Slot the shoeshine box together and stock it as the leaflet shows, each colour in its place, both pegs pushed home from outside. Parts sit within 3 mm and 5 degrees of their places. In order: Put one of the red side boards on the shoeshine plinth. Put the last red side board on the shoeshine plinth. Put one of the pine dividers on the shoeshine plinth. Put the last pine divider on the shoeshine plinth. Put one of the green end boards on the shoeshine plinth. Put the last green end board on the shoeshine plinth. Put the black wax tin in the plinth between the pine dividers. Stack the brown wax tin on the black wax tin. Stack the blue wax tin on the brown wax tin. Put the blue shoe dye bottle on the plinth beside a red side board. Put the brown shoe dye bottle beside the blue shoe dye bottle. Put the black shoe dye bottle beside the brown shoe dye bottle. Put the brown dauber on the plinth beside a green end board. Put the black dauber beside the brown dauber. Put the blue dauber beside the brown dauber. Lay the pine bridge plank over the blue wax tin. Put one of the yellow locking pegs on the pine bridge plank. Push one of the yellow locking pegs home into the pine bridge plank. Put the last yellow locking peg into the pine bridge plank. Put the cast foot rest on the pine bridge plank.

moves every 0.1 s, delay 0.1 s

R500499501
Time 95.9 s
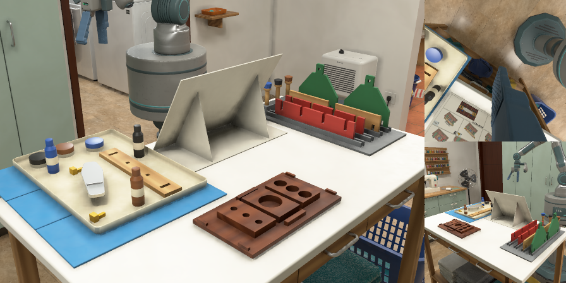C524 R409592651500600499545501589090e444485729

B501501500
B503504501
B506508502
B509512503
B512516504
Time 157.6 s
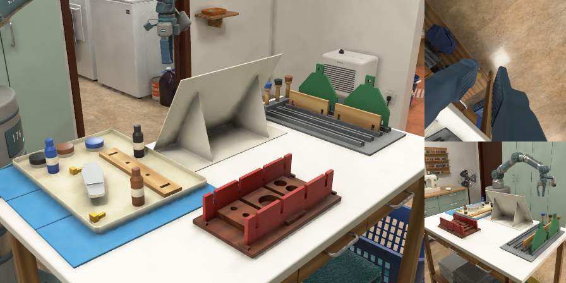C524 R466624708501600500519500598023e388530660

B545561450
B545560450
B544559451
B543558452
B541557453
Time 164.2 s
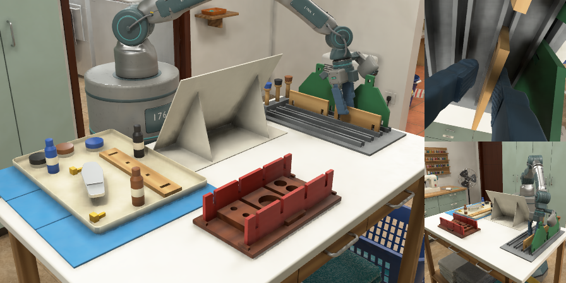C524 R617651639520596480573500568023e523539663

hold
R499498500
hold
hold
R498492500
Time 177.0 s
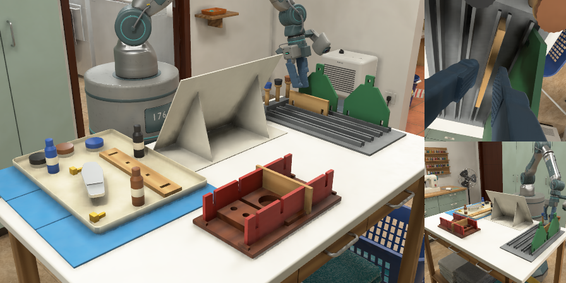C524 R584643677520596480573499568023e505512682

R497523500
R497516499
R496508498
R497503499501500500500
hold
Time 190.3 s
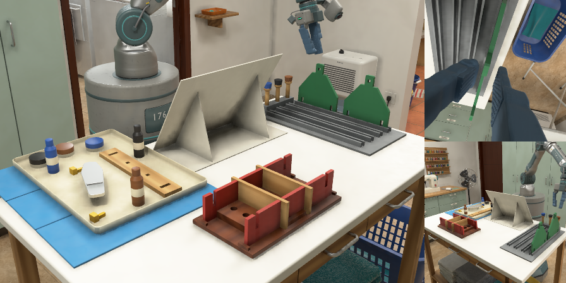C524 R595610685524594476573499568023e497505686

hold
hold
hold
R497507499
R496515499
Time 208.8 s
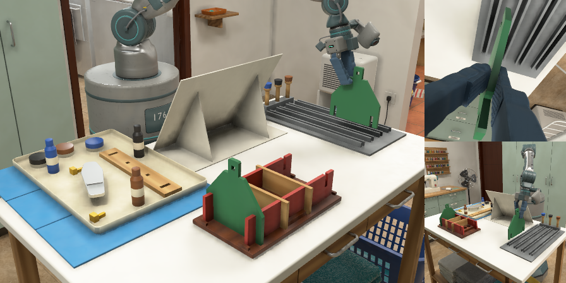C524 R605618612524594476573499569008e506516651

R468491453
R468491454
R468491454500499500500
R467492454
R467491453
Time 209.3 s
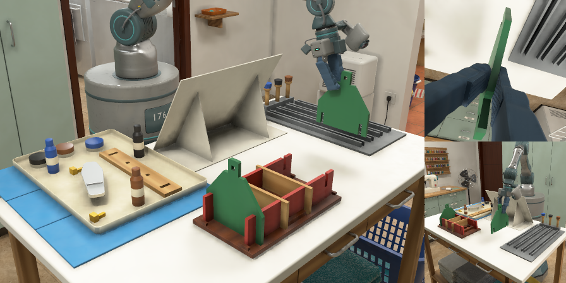C524 R589614586524594476572499569008e496511640

R468491454
R468491454
R468491453499500500500
R468491453
R468491454
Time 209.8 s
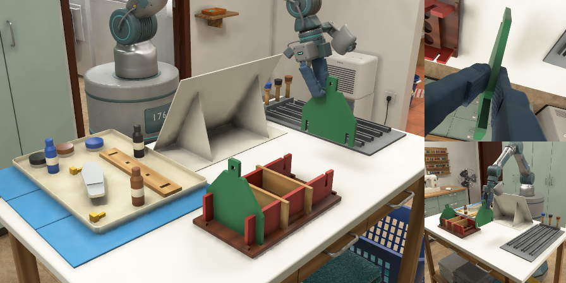C524 R573610561524594476572499569008e488510629

R468491454
R469492455
R471496458
R476501465499500500500
R484509479
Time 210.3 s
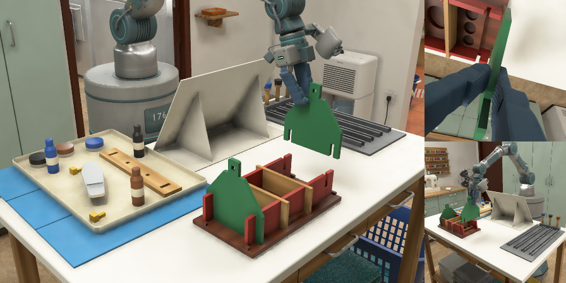C524 R557608537524594476572499569008e481513618

R493516492
R498513499
hold
hold
hold
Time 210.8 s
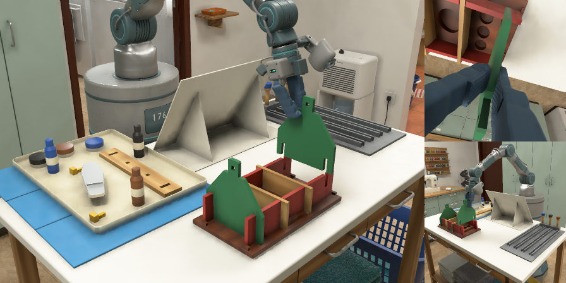C524 R554613532524594475572500569008e481515616

hold
hold
R500499502
hold
R500498502
R500498502
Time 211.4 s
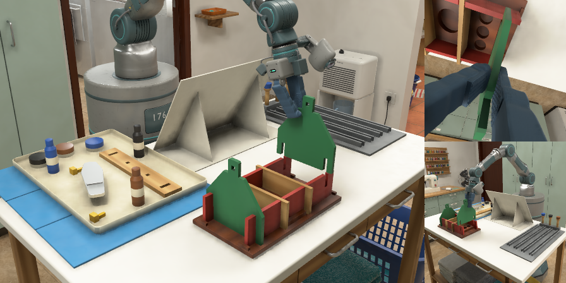C524 R555613533524594475572500569008e482516616

hold
hold
R500499501
R500499501501499500500
R500500501
R499501501
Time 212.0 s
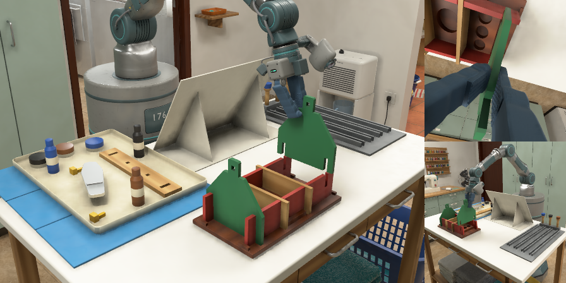C524 R555614533524594476571499570008e482516615

R499503502
R499505502
R499511501
R499516501
R500517501
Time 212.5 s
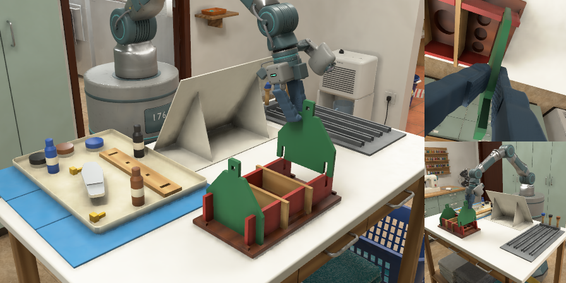C524 R555618533524594476571499570008e483518614

R500515501
R499511501
R499508501
R499509501
R499513501
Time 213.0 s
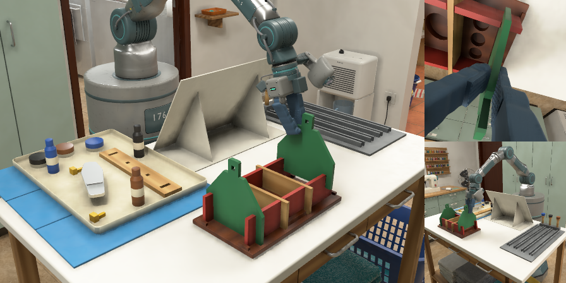C524 R555626533524594476571499570008e484521612

R499515501
R499513501
R500509501
R500505502
hold
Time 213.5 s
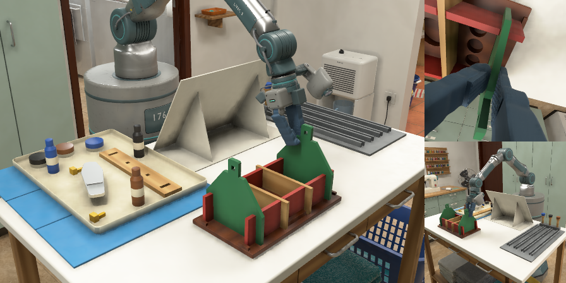C524 R555633533524594476571499570008e486524611

hold
R499500501
hold
R499500501500500500514
R499500501500500500508
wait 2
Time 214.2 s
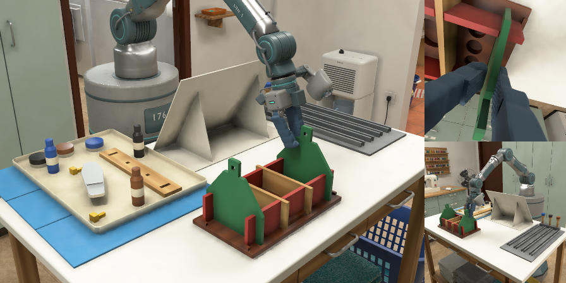C524 R555633533524594476571499570022e486524611

hold
hold
R500498501
R501496502
R501493503
R500481502
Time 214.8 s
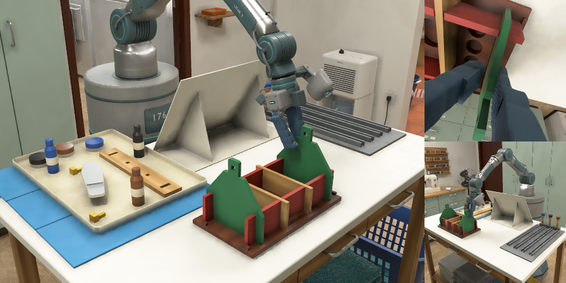C524 R555633533524594476571499570016e486523611

R500467501
R500454501
R500448503500500500540
R502450510500500500540
R505457520500500500540
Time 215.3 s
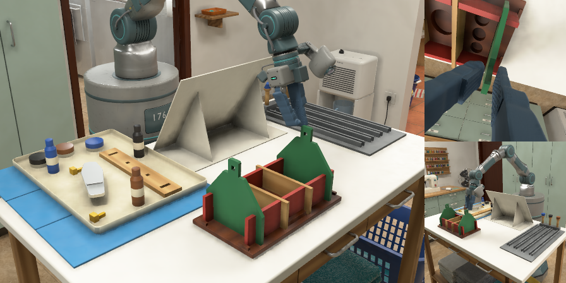C524 R556612534525594476571499570016e481514617

R508464531500500500540
R510468539501500501535
R511470543
R511471543500500500500
R511471542
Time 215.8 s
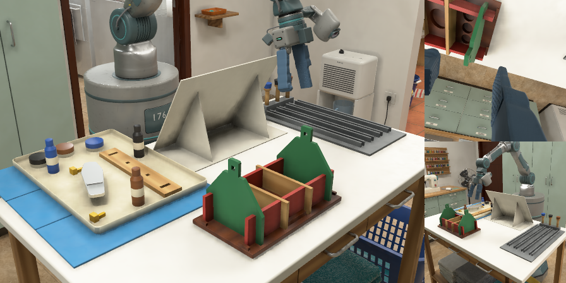C524 R561595552524594476572499570068e478502631

R510472540
R508477532
R505484523
R502491512
R500496504
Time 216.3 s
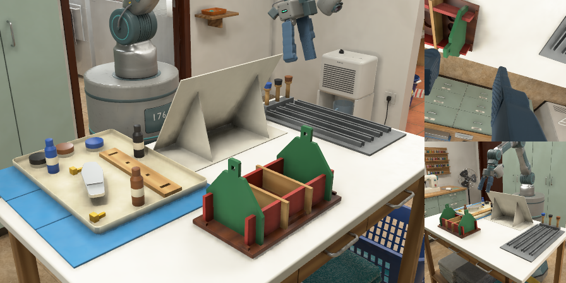C524 R565583569525594475572500570068e476497640

hold
hold
hold
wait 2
R498498500
hold
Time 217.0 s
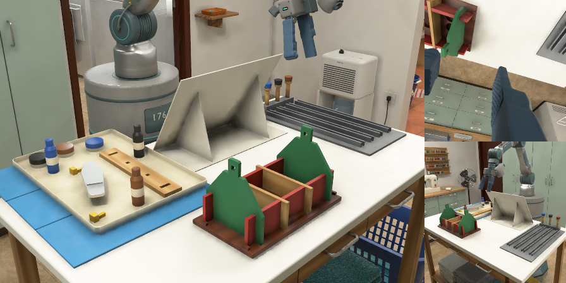C524 R565583569525594476571499570068e476497640

hold
R498499501
hold
hold
B497497503
B494494507
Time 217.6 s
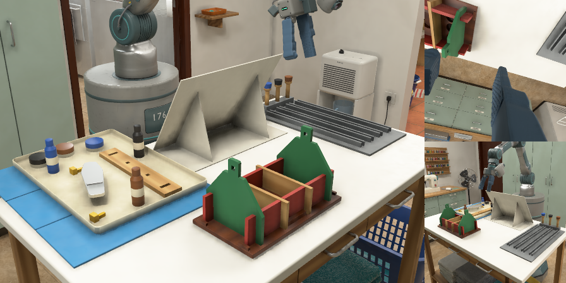C524 R565583570525594476571499570068e475497640

B490490512
B487487516
B483483519
B480480522
B478477526
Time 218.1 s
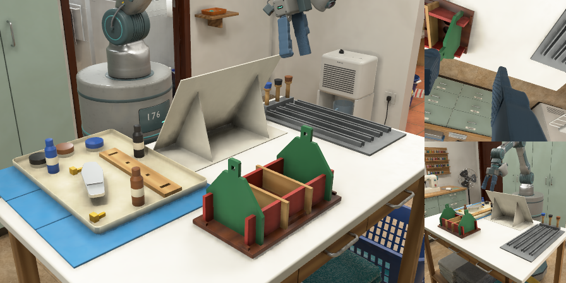C524 R561583577526594477567499574068e467497643

B475474530
B472471534
B469468537
B466466540
B463463543
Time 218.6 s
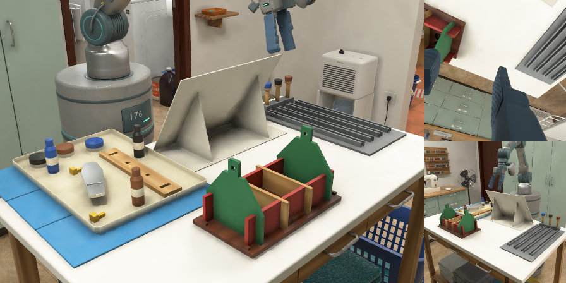C524 R552583593528594481558499581068e449497648

B461460546
B460457549
B458455551
B456453553
B454451555
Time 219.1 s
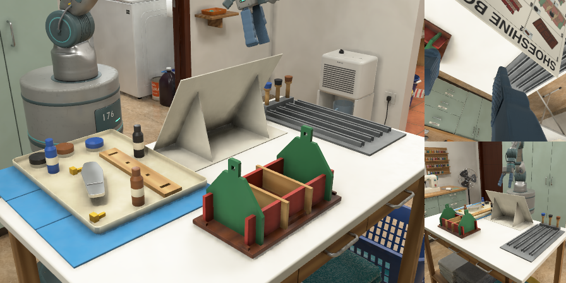C524 R534583614531594486543499590068e423497650

B453450558
B451448559
B450447560
B449446561
B449445562
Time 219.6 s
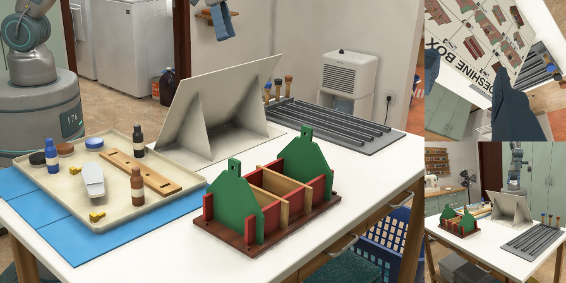C524 R508583635534594493522499598068e392497646

B449444563
B448443564
B448443564
B448444563
B448444563
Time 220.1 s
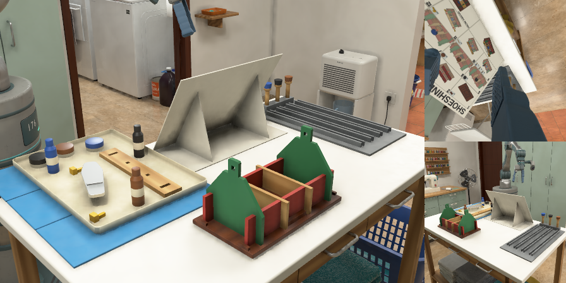C524 R476583651534594501499499600068e360497634

B448444563
B449445562
B450447560
B451448559
B452449558
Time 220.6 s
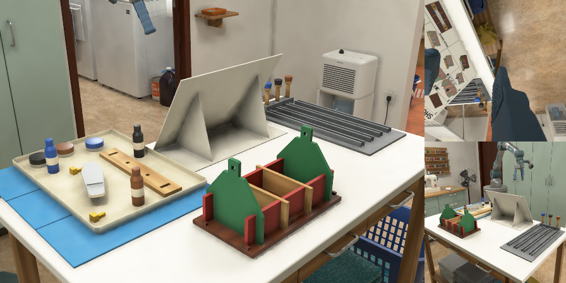C524 R442583659533594509476499597068e333497616

B454450556
B456452554
R500499499 B457454552
B459457550
B461459547
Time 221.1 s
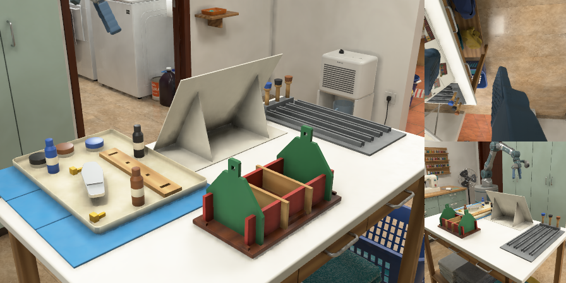C524 R411583659531594515457499590068e313497596

B463461544
B465464541
B468467538
B471470535
B474473531
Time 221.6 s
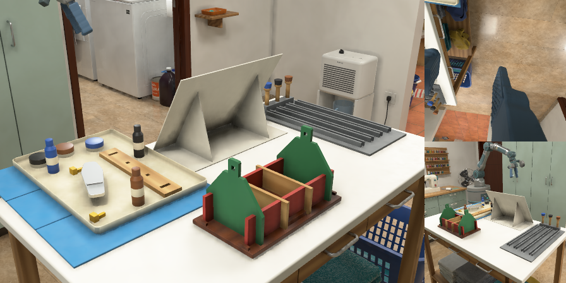C524 R387583655528594520443499582068e301497578

B476476528
B479479524
B483483521
B486486517
B489489513
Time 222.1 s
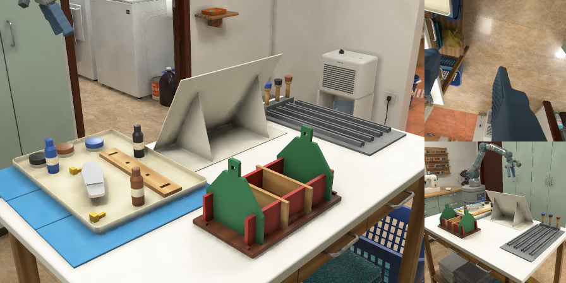C524 R373583650526594523435499576068e296497567

B492492509
hold
hold
hold
hold
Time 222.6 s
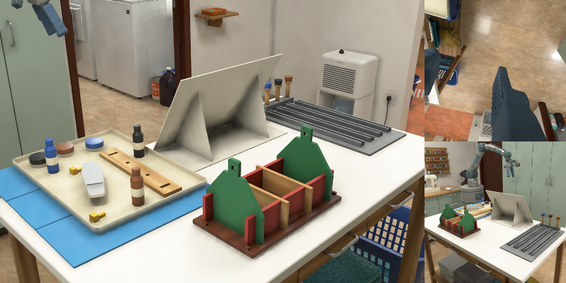C524 R371583650525594523434499575068e295497565

hold
hold
B500497500
B500491500
B501484500
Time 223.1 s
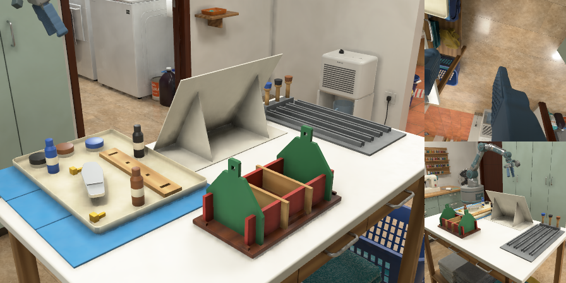C524 R371583649526594523434499575068e296497564

B501477500
B502471501
B502465501
B502458500
B502452500
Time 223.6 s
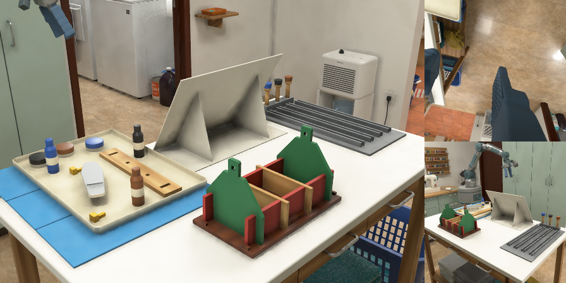C524 R382583639526594523434499575068e308497552

B503447501
B503443501
B503439501
B503435500
B503432500
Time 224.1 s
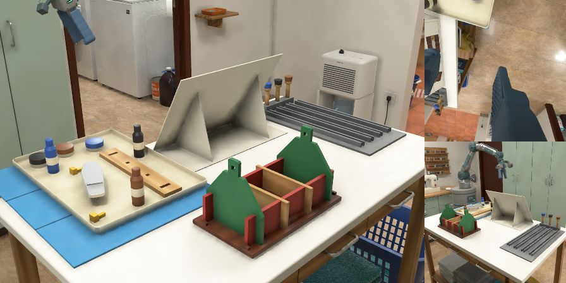C524 R403583618525594523434499575068e330497531

B503429501
B504427501
B504426501
B504426501
B504426501
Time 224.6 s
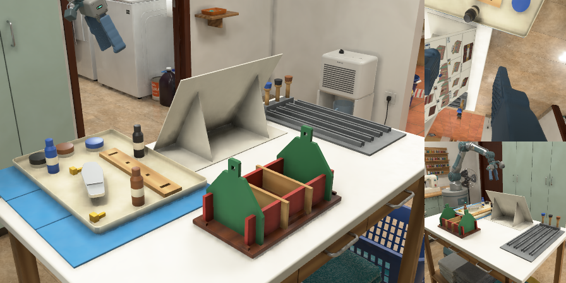C524 R430583592525594523434499575068e357497504

B503427501
B503429501
B503431500
B504433500
B504436501
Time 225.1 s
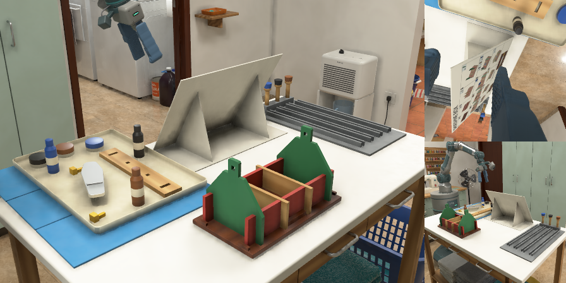C524 R459583563525594523434499575068e384497477

B503441501
B502445501
B502450500
B502456500
B502462500
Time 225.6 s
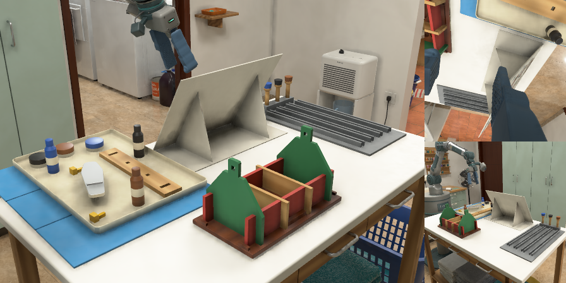C524 R478583544525594524433499575068e404497458

B502468501
B502474501
B501481500
B500488500
B500494500
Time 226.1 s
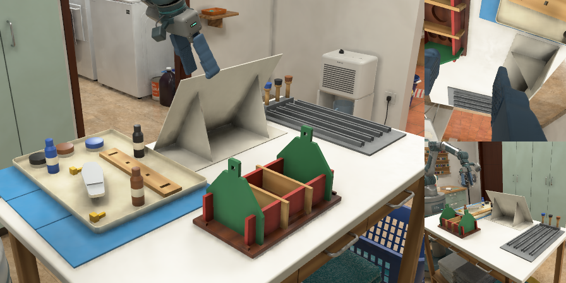C524 R489583534525594524433499574068e413497449

hold
hold
hold
hold
hold
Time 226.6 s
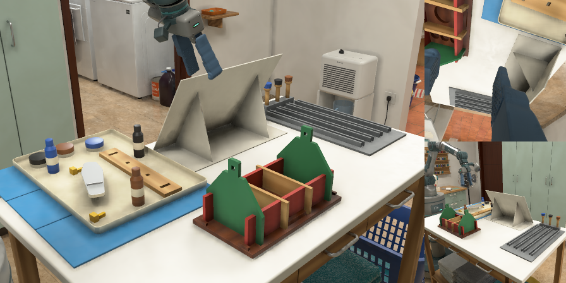C524 R489583534525594523433499574068e414497449

R486504503500498501500
R472510507499495502500
R459515510498493503500
R453517512498492503500
R449519513498491504500
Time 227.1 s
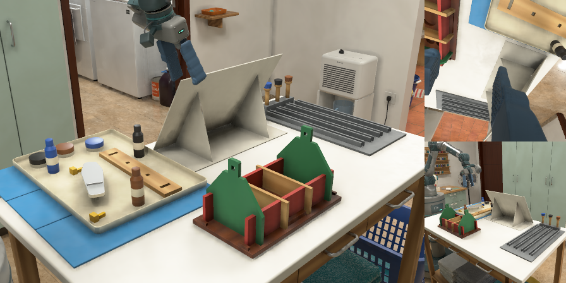C524 R473590539520595523427498568068e409496450

R449519513498491504500
R449519513498491504500
R449518513498491504500
R449519513498492504500
R450519513498492504500
